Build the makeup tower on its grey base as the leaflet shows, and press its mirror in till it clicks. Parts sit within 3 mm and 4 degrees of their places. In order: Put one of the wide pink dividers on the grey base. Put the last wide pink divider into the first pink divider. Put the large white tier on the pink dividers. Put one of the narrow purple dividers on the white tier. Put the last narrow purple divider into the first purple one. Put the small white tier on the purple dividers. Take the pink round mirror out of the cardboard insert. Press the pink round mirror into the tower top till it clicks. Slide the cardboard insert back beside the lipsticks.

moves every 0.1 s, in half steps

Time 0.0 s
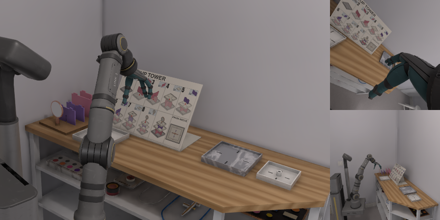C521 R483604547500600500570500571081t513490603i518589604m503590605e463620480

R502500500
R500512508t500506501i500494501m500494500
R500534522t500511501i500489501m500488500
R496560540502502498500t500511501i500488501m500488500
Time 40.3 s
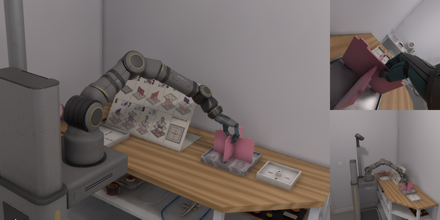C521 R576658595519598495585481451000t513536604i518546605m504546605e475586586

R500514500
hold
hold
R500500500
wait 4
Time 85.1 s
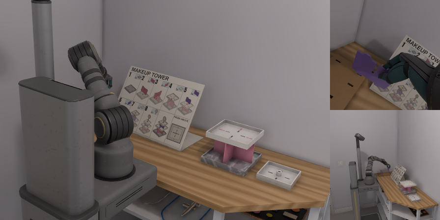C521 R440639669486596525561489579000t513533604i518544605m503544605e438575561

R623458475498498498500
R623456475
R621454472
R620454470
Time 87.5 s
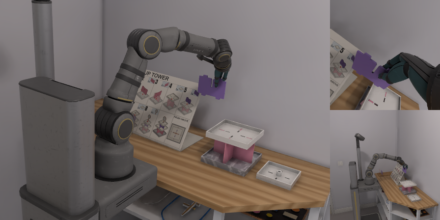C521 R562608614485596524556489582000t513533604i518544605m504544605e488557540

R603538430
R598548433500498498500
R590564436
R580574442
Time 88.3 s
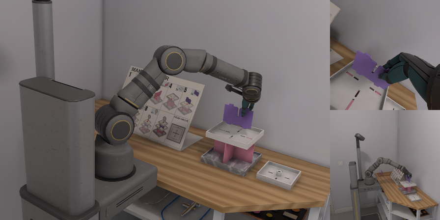C521 R586631597486596524556488582000t513533604i518544605m504544605e508569541

R502532498
hold
hold
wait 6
R498500500t505538475m501483488
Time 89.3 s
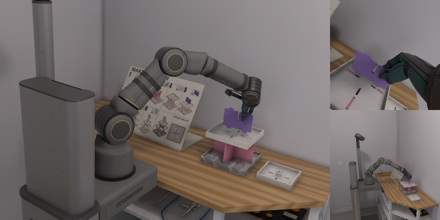C521 R586634597486596524556488582000t513533604i518544605m504544605e509570541

hold
hold
hold
R498508502
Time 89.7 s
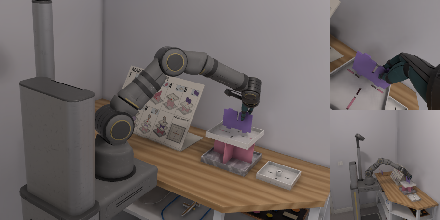C521 R586634597486596524556488582000t513533604i518544605m504544605e509569541

R496518501
R496522501
R498520500
R500516500
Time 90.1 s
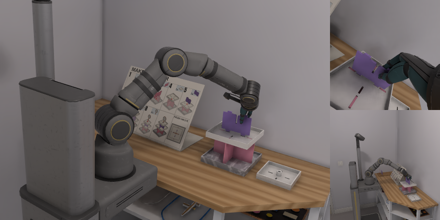C521 R585638597486596524556488582000t513533604i518544605m504544605e509570542

R500514500
hold
R500504500
hold
hold
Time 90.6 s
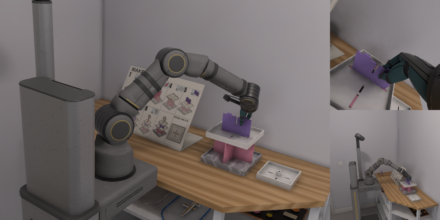C521 R585640597486596524556488582000t513533604i518544605m504544605e510570542

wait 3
R500502500t502521490i499486493m500491495
R500506500t500501500i500499500m500499500
Rt500499500i501501500m500501500
Rt501499500i502502500m501501500
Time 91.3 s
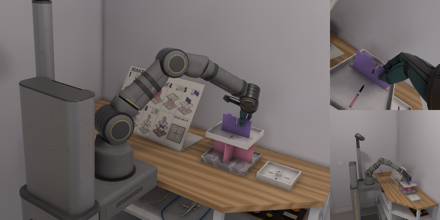C521 R585640597486596524556488582002t512530604i518545605m503545605e510571542

Rt501499499i501502499m500502499
R500500502t500498500i500502500m500503500
R500488502t500492500i500509500m500510500
R500476500t500487500i500514500m501515500
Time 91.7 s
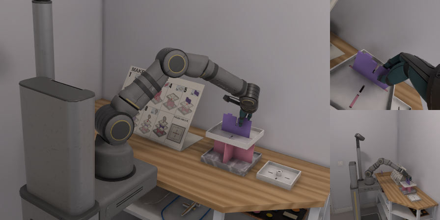C521 R585639597486596524556488582013t512526604i518551605m503552605e510571542

R500460500i500513500
R500454500
R500454500
R502462498i500501501
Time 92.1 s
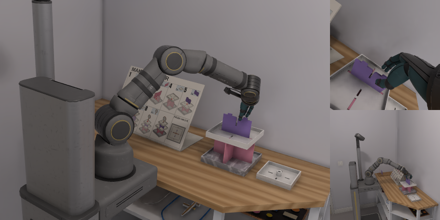C521 R585632597486596524556488582032t512517604i518561605m504562605e508569541

R500476500
hold
hold
hold
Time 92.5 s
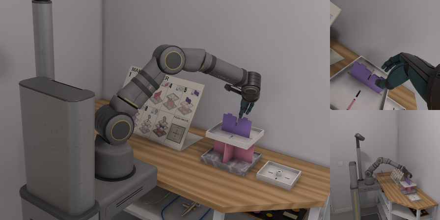C521 R585630597486596524556488582033t512516604i518562606m504562605e507568541

R502500500
hold
hold
hold
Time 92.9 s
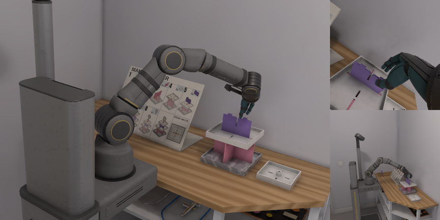C521 R585630597486596524556488582033t512516604i518562606m504562605e508568541

hold
R479492512
R455484524500500502500
R425476541498500502500
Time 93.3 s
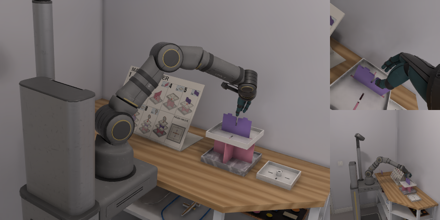C521 R582629599486596524556488582033t512516604i518562606m504562605e505566541

R409474552
R399476560496500501500
R393478561
R391482561497500504500
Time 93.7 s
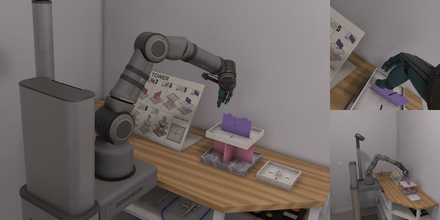C521 R562624610485596522556490582033t512516604i518562606m504562605e494559540

R391486561497500504500
R391490561
R391494561496500501500
R389496558
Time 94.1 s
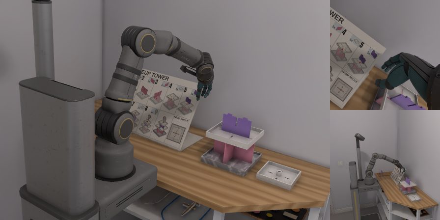C521 R542622621484597520556492582033t512516604i518562606m504562605e484555538

R387500558497500504500
R388504556497500504500
R388508554
R386512552498500502500
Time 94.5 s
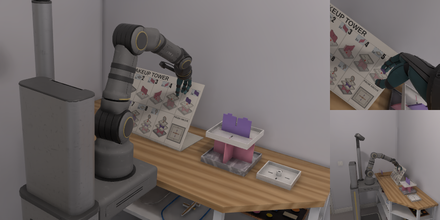C521 R522623631483597519557494582033t512516604i518562606m504562605e478554538

R387512550498500502500
R385514547497500504500
R385518545497500504500
R383522545497500504500e461506525
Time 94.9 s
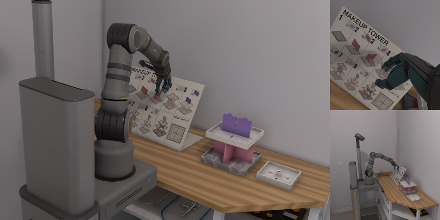C521 R501626639481597517556496582033t512516604i518562606m504562605e473554540

R384522541497502504500
R383524539
R383524537498502502500
R383526535498500502500
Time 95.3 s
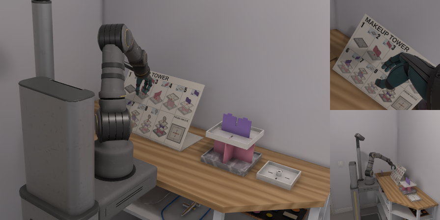C521 R480631647480597515557499582033t512516604i518562606m504562605e465555545

R383528535497500504500
R384530531497500504500
R383532528497500504500
R383530526497500504500
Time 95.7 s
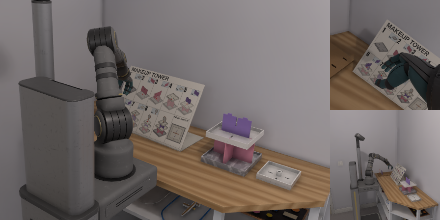C521 R458636652479597513557501582033t512516604i518562606m504562605e455560550

R383532526
R383532525497502504500
R382534522
R382534520497500504500
